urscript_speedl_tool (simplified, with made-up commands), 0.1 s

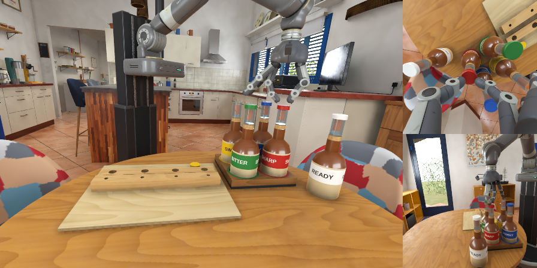R 286 35 674, 4 100 -2, -89 4 46, 20, tips 0 -22 176, 30 124 157, 0 21 178, -30 125 157. Camera 348, 1 26 97, 100 -5 0

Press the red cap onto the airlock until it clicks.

speedl(in_tool([0.000, 0.000, 0.000, 0.00, 0.00, 0.00]), a=5)
rq_move(235)
set_thumb([0.000, 0.014, 0.000])
set_index([0.000, 0.000, 0.000])
set_middle([0.000, -0.012, 0.000])
set_ring([0.000, 0.000, 0.000])
